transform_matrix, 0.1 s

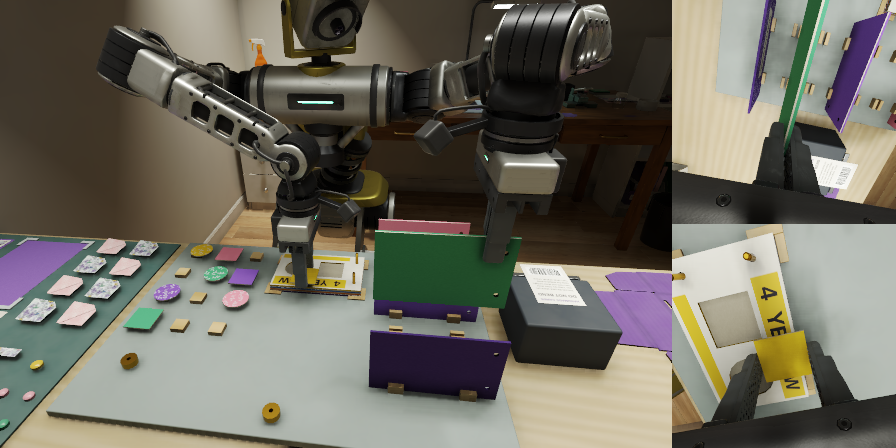R 377 28 46, 0 0 -100, 100 4 0, 43. L 512 290 204, 0 0 -100, -100 -4 0, 3. Base. Camera 896 184 445, -85 -16 -49, -17 98 -2
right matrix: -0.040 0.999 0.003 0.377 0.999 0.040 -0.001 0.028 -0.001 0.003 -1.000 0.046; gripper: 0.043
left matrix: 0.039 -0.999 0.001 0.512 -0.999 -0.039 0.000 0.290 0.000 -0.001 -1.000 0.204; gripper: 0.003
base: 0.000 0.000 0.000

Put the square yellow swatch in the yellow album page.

right matrix: -0.041 0.999 0.000 0.347 0.999 0.041 0.001 0.055 0.001 0.000 -1.000 0.043; gripper: 0.035
left matrix: 0.039 -0.999 0.003 0.512 -0.999 -0.039 -0.001 0.290 0.001 -0.003 -1.000 0.204; gripper: 0.000
